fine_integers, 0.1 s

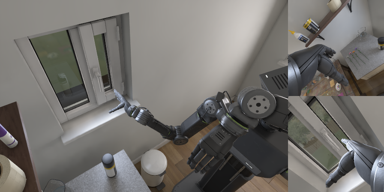R 465 -578 404, 84 -54 -6, -54 -84 7, 81, tips 5 -16 100, 23 121 82, 3 130 85, -15 122 82, -32 104 72. L 409 -45 644, 0 0 -100, -100 0 0, 81, tips 13 10 103, 18 -89 104, 3 -90 105, -11 -90 102, -24 -88 86. Camera 689 47 1120, -40 -57 -72, -82 57 2
46476,-57830,40369,19572,-5083,18001,8060,474,-1605,10011,2257,12066,8155,328,12979,8493,-1470,12194,8175,-3201,10353,7153,40941,-4470,64417,22195,-22197,-33,8060,1266,1033,10331,1773,-8901,10426,334,-8951,10525,-1053,-9011,10209,-2365,-8787,8574

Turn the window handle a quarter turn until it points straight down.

46551,-57576,40339,19589,-5061,18016,8060,466,-1607,10023,2284,12230,7926,334,13077,8352,-1458,12192,8180,-3177,10361,7152,40933,-4405,64428,22202,-22183,-25,8060,1266,1033,10331,1773,-8901,10426,334,-8951,10525,-1053,-9011,10210,-2365,-8787,8574
